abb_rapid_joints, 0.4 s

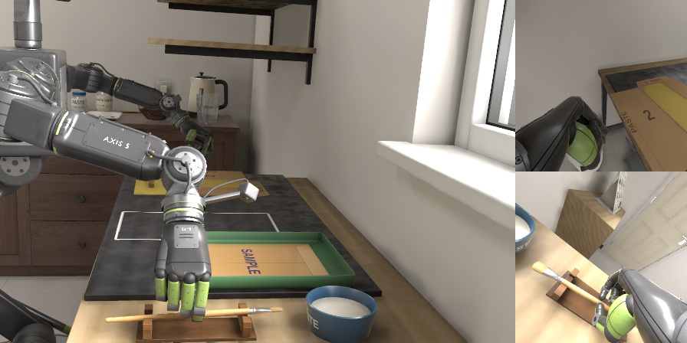R joints 55 91 -71 77 55 -72 92, 331 -735 23, 0 -1 -100, -8 -100 1, 0, tips 18 34 107, 20 53 107, 7 44 72, -10 40 64, -21 39 57. L joints 76 75 -92 95 115 -32 9, 504 309 44, -4 -57 -82, -100 7 1, 0, tips 21 -44 80, 17 -47 124, 6 -44 74, -10 -40 66, -22 -39 60. Torso joints 320. Base. Camera 216 -1454 413, 26 94 -22, 97 -25 6
T_ROB_R: MoveAbsJ [54.8,90.8,-71.0,76.9,54.8,-71.6,91.9], vmax, fine, tool0;
T_ROB_R: g_MoveTo 0.0;
T_ROB_R: Set_thumb [17.8,34.4,107.0];
T_ROB_R: Set_index [19.7,53.5,107.1];
T_ROB_R: Set_middle [6.6,43.7,71.7];
T_ROB_R: Set_ring [-9.7,40.0,63.8];
T_ROB_R: Set_little [-21.1,39.2,56.6];
T_ROB_L: MoveAbsJ [76.2,75.2,-91.9,95.0,115.2,-31.9,9.0], vmax, fine, tool0;
T_ROB_L: g_MoveTo 0.0;
T_ROB_L: Set_thumb [20.9,-43.8,80.3];
T_ROB_L: Set_index [17.2,-47.5,124.4];
T_ROB_L: Set_middle [5.8,-43.8,73.9];
T_ROB_L: Set_ring [-10.3,-40.4,66.1];
T_ROB_L: Set_little [-22.0,-38.6,59.7];
Set_torso [320.0];
Set_base [0.0,0.0,0.0];

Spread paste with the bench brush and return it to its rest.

T_ROB_R: MoveAbsJ [54.8,90.8,-71.0,76.8,54.8,-71.5,91.9], vmax, fine, tool0;
T_ROB_R: Set_thumb [19.8,53.8,94.6];
T_ROB_R: Set_index [22.8,37.5,97.5];
T_ROB_R: Set_middle [6.6,43.8,66.7];
T_ROB_R: Set_ring [-9.7,40.0,59.0];
T_ROB_R: Set_little [-20.8,39.6,53.5];
T_ROB_L: MoveAbsJ [76.2,75.1,-91.9,95.0,115.2,-31.9,9.1], vmax, fine, tool0;
T_ROB_L: Set_thumb [21.5,-44.7,80.5];
T_ROB_L: Set_index [16.9,-48.5,125.0];
T_ROB_L: Set_middle [6.1,-43.5,74.6];
T_ROB_L: Set_ring [-10.3,-40.4,66.0];
T_ROB_L: Set_little [-21.9,-38.1,60.4];
